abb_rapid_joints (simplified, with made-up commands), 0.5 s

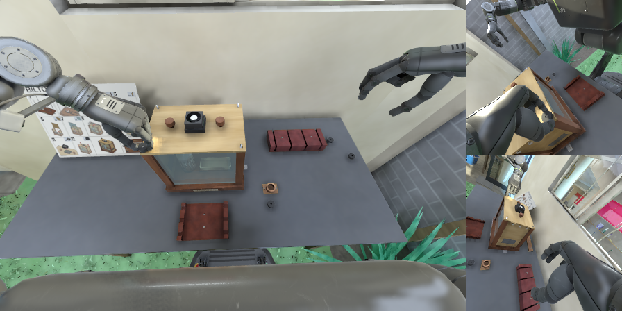R joints 106 90 -80 109 124 -70 -33, 383 -344 372, 12 17 -98, 56 80 21, 61, tips 15 9 125, 24 84 125, 6 84 126, -10 40 66, -22 39 60. L joints 89 70 -75 116 122 -76 -51, 350 221 274, 0 0 -100, 10 100 0, 9, tips 21 -30 124, 16 -63 126, 6 -45 63, -10 -41 57, -22 -41 51. Torso joints 280. Base. Head -2 54. Camera 88 -3 618, 55 -2 -84, -3 -100 0
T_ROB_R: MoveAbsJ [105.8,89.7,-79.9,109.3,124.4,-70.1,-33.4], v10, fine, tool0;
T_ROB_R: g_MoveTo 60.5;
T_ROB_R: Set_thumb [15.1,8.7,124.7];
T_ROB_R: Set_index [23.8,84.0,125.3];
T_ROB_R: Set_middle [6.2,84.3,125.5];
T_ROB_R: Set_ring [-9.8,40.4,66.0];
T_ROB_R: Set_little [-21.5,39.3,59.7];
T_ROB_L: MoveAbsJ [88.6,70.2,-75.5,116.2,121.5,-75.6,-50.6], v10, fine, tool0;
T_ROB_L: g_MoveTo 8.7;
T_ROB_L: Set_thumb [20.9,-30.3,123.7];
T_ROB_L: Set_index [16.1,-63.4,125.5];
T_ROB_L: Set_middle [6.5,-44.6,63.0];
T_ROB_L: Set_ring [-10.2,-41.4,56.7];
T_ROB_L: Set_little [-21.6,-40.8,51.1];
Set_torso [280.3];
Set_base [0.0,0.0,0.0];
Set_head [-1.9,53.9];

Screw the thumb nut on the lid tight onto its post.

T_ROB_R: MoveAbsJ [105.9,89.6,-79.8,109.3,124.4,-70.2,-33.3], v10, fine, tool0;
T_ROB_R: g_MoveTo 60.3;
T_ROB_R: Set_thumb [15.2,8.8,124.7];
T_ROB_R: Set_index [23.8,83.8,125.3];
T_ROB_R: Set_middle [6.4,83.7,125.6];
T_ROB_R: Set_ring [-9.9,40.3,65.1];
T_ROB_R: Set_little [-20.9,39.5,59.1];
T_ROB_L: MoveAbsJ [88.5,62.7,-75.1,108.7,126.6,-88.7,-69.2], v60, fine, tool0;
T_ROB_L: g_MoveTo 0.0;
T_ROB_L: Set_thumb [16.8,-55.7,113.8];
T_ROB_L: Set_index [20.1,-35.7,113.3];
T_ROB_L: Set_middle [6.4,-44.0,63.5];
T_ROB_L: Set_ring [-10.1,-43.6,55.5];
T_ROB_L: Set_little [-21.2,-41.1,50.7];
Set_base [0.0,0.1,0.0];
Set_head [-2.0,53.9];
